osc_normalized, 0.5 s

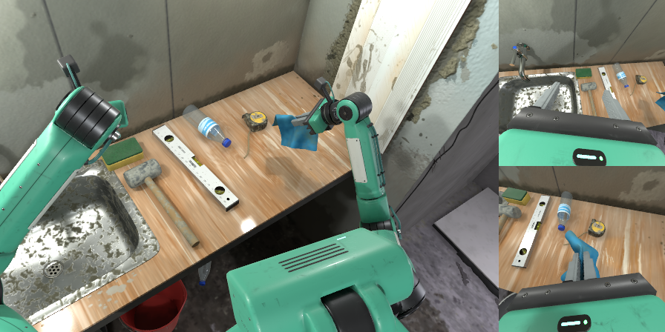R 578 -503 1103, 67 18 -72, 37 -92 11, 8. L 633 50 1341, 68 -19 -71, -27 -96 -1, 85. Camera 38 177 1925, 45 -43 -78, -59 -80 10

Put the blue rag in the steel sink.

[0.143, 0.739, 0.004, -0.095, -0.020, 0.373, 0.92, 0.000, 0.000, 0.000, 0.000, 0.000, 0.000, -0.55]
